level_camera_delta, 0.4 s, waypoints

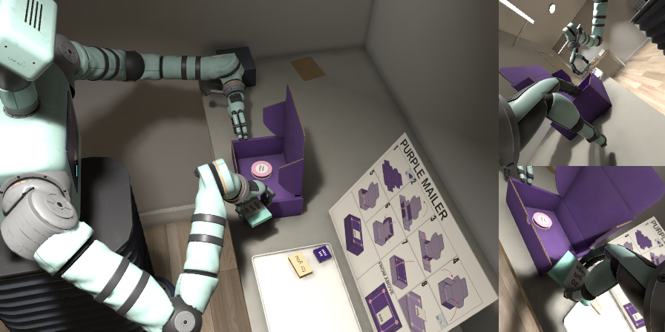R 7 1000 746, 0 100 0, 85 0 53, 50, tips 13 8 105, 18 70 106, 3 71 105. L -30 1055 1047, 14 83 -54, -19 56 81, 81, tips 13 10 103, 18 -90 104, 4 -89 105. Base. Camera 1956, 0 75 66, 100 0 0

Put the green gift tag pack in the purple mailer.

R514511588500509500485t501511499i500492500m500497500 L499505501503499501492t500499500i500502501m500514501 B500500500
